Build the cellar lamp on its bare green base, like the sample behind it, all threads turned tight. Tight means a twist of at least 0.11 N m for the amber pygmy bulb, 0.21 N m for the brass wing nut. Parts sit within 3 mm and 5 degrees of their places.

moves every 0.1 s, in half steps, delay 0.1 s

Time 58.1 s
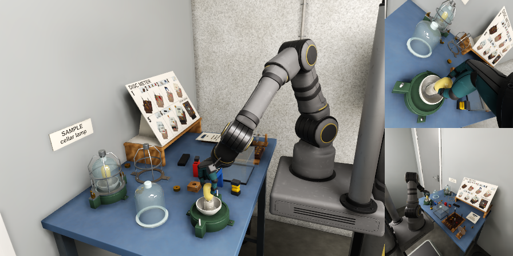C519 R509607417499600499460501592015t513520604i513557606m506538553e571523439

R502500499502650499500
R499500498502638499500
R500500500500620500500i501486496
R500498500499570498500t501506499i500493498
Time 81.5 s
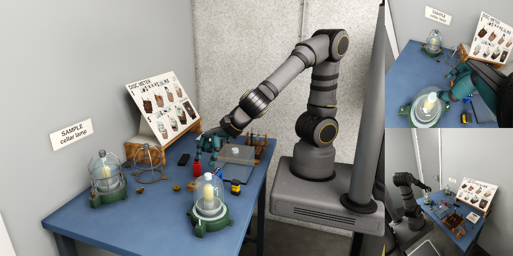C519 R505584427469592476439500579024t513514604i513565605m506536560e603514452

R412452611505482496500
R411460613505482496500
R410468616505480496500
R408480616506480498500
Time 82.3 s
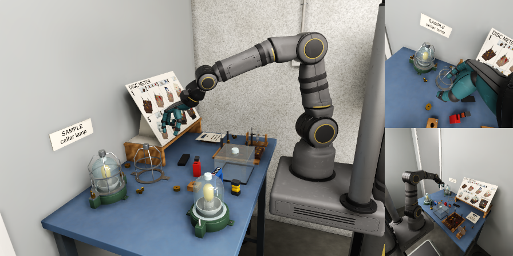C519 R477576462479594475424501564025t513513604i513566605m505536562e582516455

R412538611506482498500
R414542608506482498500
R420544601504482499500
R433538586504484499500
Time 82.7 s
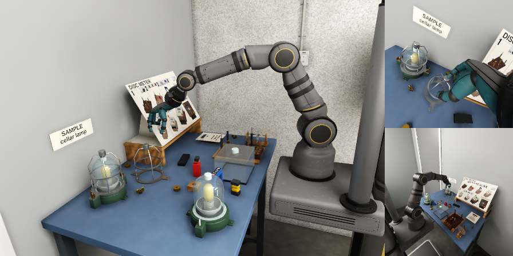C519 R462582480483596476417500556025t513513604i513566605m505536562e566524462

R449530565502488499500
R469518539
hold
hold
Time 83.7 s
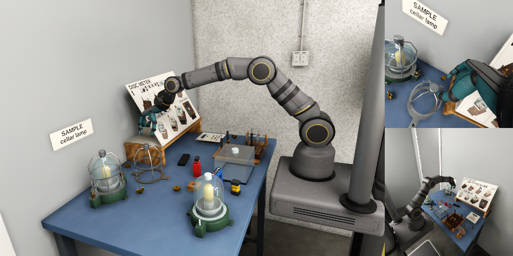C519 R454587490486596476414500551025t513513604i513566605m505536562e559531468

R493548488
R493550488t500501500i500499500
R493546488t500505500i500495500m500500499
R495538491t500502500i500498500m501500500
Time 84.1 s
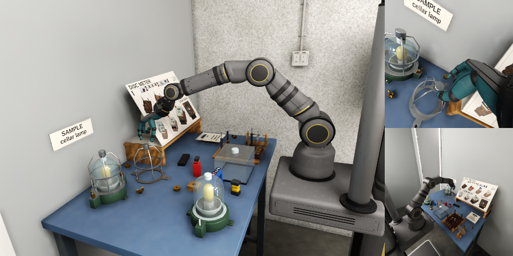C519 R453595488486596476414500551024t513514604i513565605m505536562e557533468

Rt500502500i500498500
Rt500506499i501494499m500500499
Rt500501500i500498500m500500501
Rt500499500i500501500
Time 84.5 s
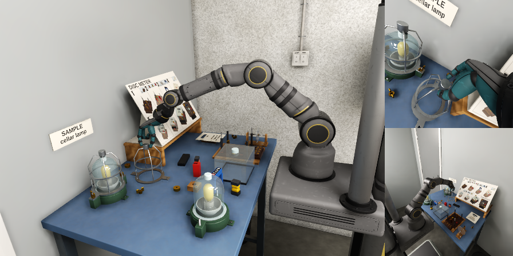C519 R452598487486596476414500551017t513519604i513560605m505536561e556534468

hold
Rt500501501i500498501
Rt500503501
Rt500504500i500496500
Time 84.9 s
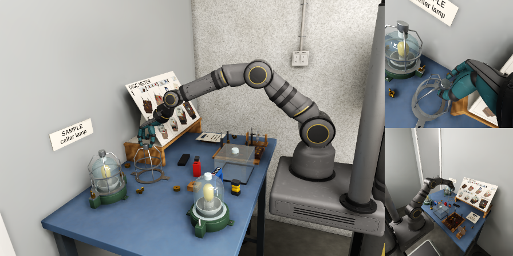C519 R452599487486596476414500551018t513518604i513561606m505536563e556534468

Rt500505500i500494500
Rt500505500i500494500
Ri500494500
Rt500501499i500497499
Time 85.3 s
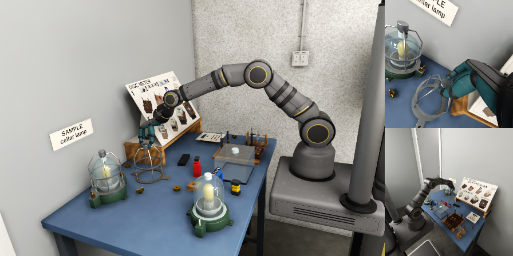C519 R452598487486596476414500551011t513522605i513556606m506536563e556534468

Rt500505499i501494498m500500499
Rt500509498i501490497m500500497
Rt501511497i502489497
Rm500500497
Rt501512497i502489497m500500497
hold
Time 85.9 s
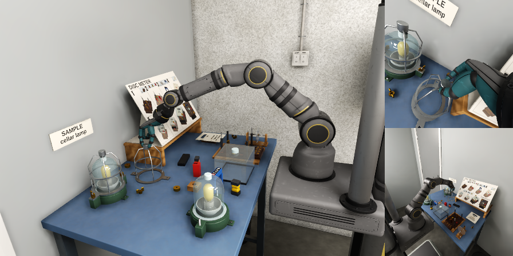C519 R452599487486596476414500551010t513523604i514554605m506536558e556534468

Rm500500497
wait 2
R503490501t501511497m500500498
R504480499
R511466496500494500500
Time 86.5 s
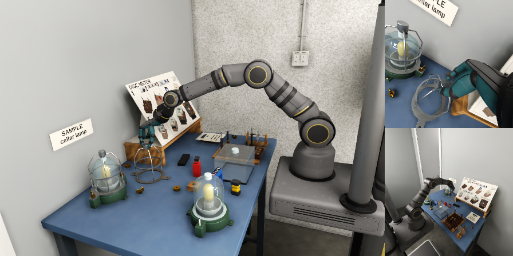C519 R452598487486596476414500551010t513523604i514554606m506536555e556533468

R520454491500488500500m500501498
R531440485500482500500
R543430478500476500500
R555420469500468500500
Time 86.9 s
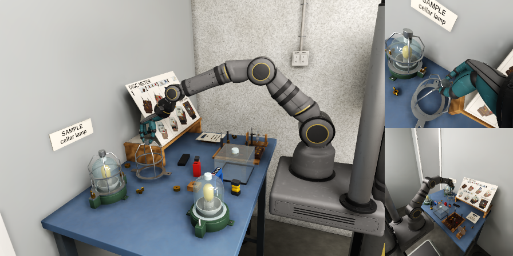C519 R455591485487596475411500545010t513523604i514554606m506537553e561529468

R567416461500462500500
R576414457500456500500
R581414454500452500500
R584414450499450498500
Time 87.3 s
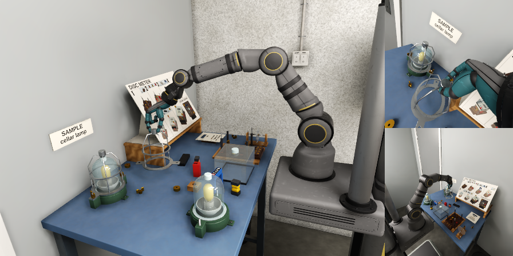C519 R466578479492596473403499526010t513523604i514554606m506537553e572522468

R583416448499448498500
R582420445499448498500
R579426442498448501500
R576432434498448501500
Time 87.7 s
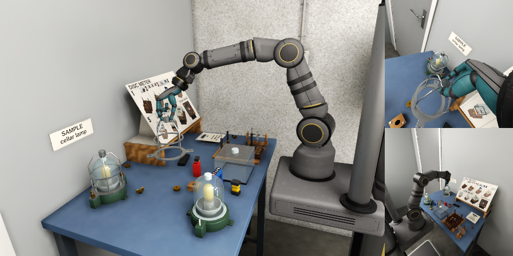C519 R480565470500596473400500498010t513523604i514554606m506537553e582517465

R572438429498448501500
R567448420499450498500
R562456412499450498500
R554466404499450498500
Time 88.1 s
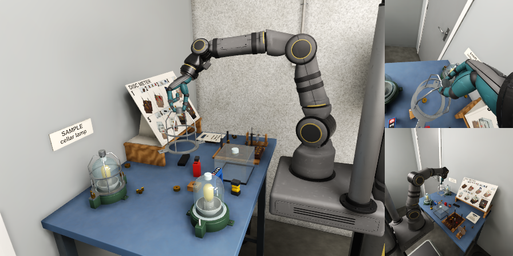C519 R491556459507596474404499471010t513523604i514554606m506537553e588515460

R550474397497448499500
R546482392498448501500
R542488387498450501500
R539498386500452500500
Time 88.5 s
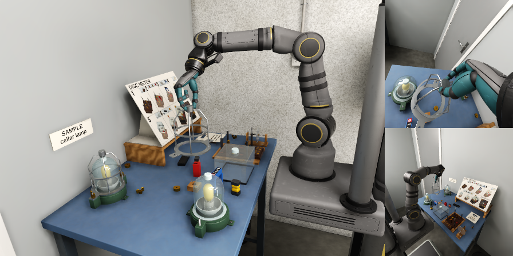C519 R500552442515596477416499445010t513523604i514554606m506537553e590515457

R535508392500454500500
R531522404499460498500
R526534418499466498500
R519544436500474500500
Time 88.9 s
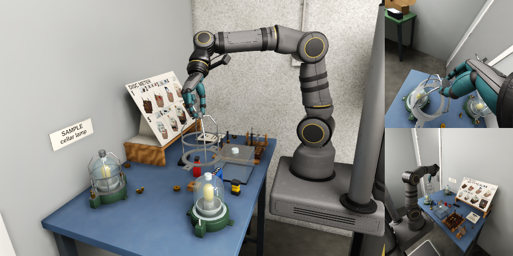C519 R506553425520596481432500426010t513523604i514554606m506537553e589515455

R515552452500480500500
R509554471
R503550486
R501542496
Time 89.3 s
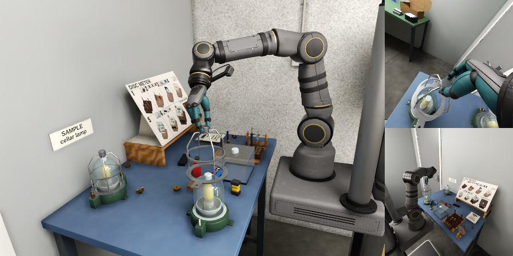C519 R508562417522596484441500419010t513523604i514554606m506537553e588515455

R500532500
R501520502t503511497
hold
hold
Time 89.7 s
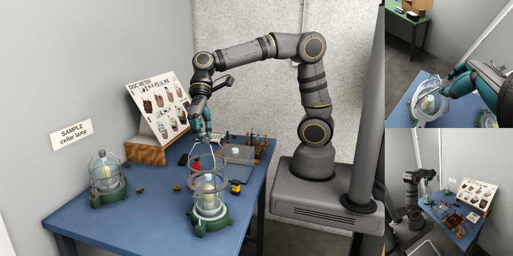C519 R508567416522596484441500419010t514523604i514554606m506537553e588515455

hold
hold
Rt500511497
R499502503
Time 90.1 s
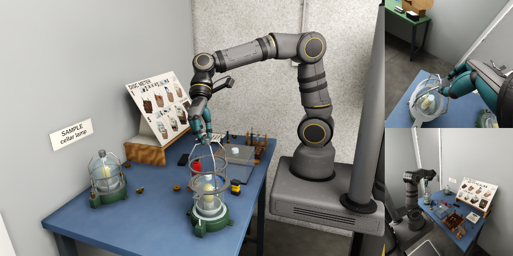C519 R508567417522596484441500419010t515523604i514554606m506537553e588515455

R499504503500498500500
R501508502
R501508502
R501508502
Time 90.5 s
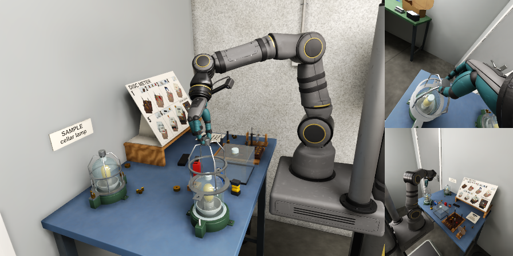C519 R508568417522596484442500419010t514523604i514554606m506537553e588515456

R501508502
R501510502
R498512501
R498514501
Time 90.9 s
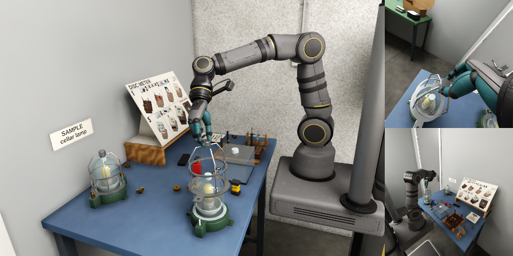C519 R508570416522596484442500419010t514523604i514554606m506537553e587515456

R499514503
R501514502
R501514502
R501514502
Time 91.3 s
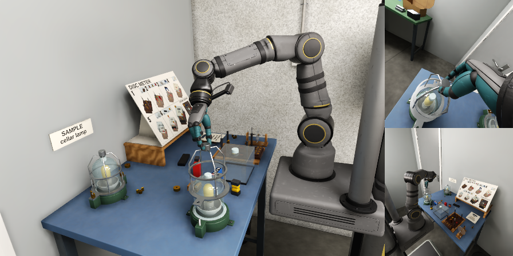C519 R508572416522596484442500419010t514523604i514554606m506537553e587515456

R501514502
R501512502
R499514503
R499514503
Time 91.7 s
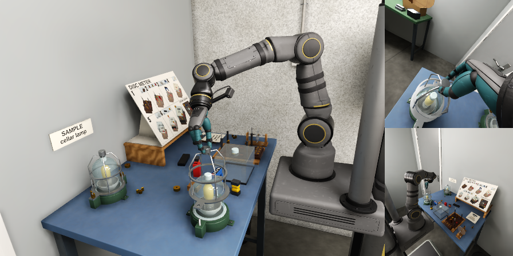C519 R508575416522596484442500419010t514523604i514554606m506537553e586515456

R499514503
R501514502
R501514502
R501514502
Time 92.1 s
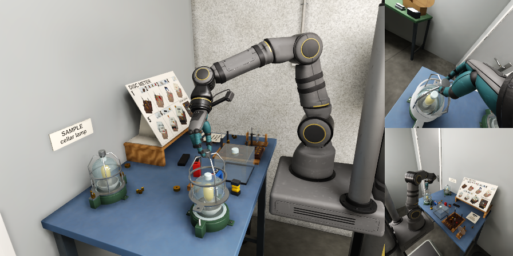C519 R508577416522596484442500419010t514523604i514554606m506537553e586515457

R501514502
R501514502
R501514502
R499512503
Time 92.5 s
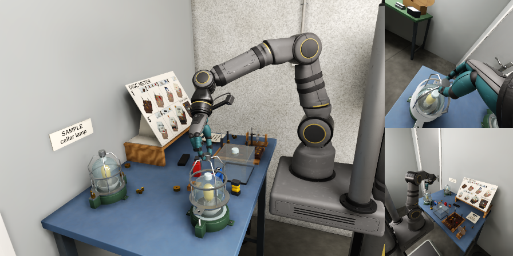C519 R508580416522596484442500419010t514523604i514554606m506537553e585516457

R499512503
R499512503
R501512502
hold
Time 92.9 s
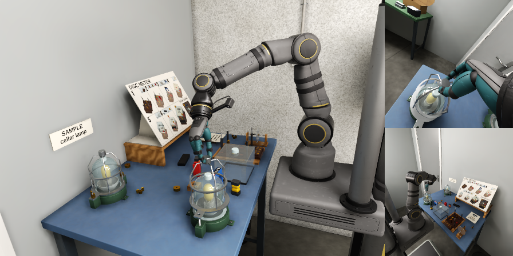C519 R508582416522596484442500419010t514523604i514554606m506537553e585516457

hold
hold
hold
Rt500511497
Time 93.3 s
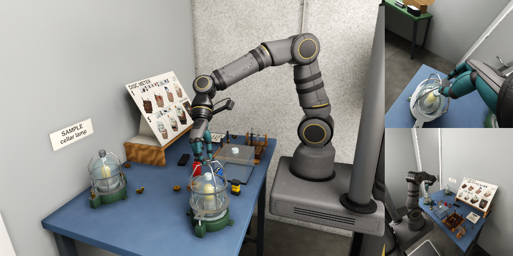C519 R508583416522596484442500419010t514523604i514554606m506537553e584516457

hold
hold
hold
hold
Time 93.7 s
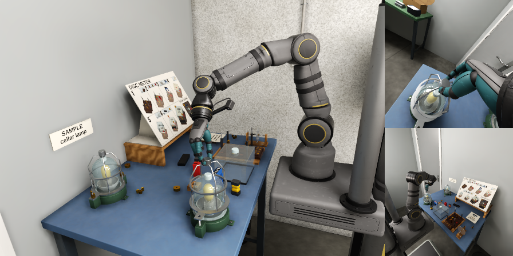C519 R508583416522596484442500419010t513523604i514554606m506537553e584516457

R499498503498498501500
hold
hold
R498498501
R498498501500498500500
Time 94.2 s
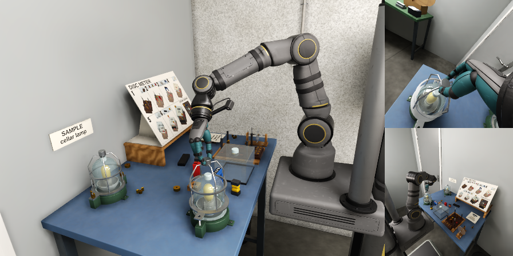C519 R508583416522596483442499418010t513523604i514554606m506537553e584516457

R496498501
hold
hold
hold
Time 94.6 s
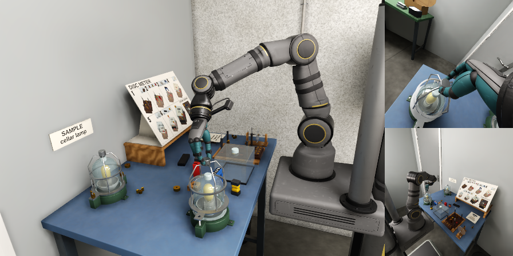C519 R507583416522596484443499418010t513523604i514554606m506537553e583516458

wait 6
R501500502
R501500504500502500500
R501502504
hold
R501502502
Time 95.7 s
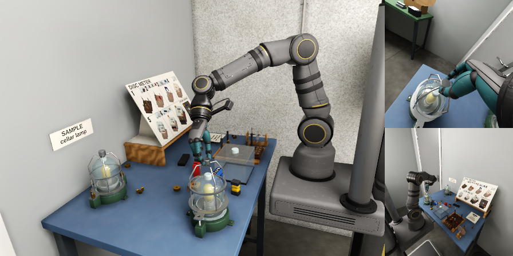C519 R508583417522596484442499418010t513523604i514554606m506537553e584516458

R499502503500502500500
R499502503
R499502503
R501504502
